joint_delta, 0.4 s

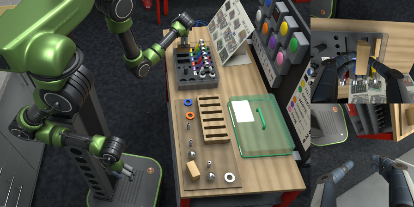R joints 3 -50 138 0 -108 0, 170 -224 957, 35 -2 -94, 94 -4 35, 40, tips 0 -29 145, 12 28 146, -12 28 146. L joints 54 4 107 -32 -78 -136, 293 633 1010, -2 9 -100, -20 98 9, 23, tips 0 20 145, 12 -20 146, -12 -21 147. Torso joints 768. Base. Camera 468 -673 2077, -18 60 -78, 98 21 -6

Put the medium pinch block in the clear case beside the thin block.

R500500500500500501501t500500500i500500500m500500500 L516510408473562563485t500489496i500510497m500511497 B500500500
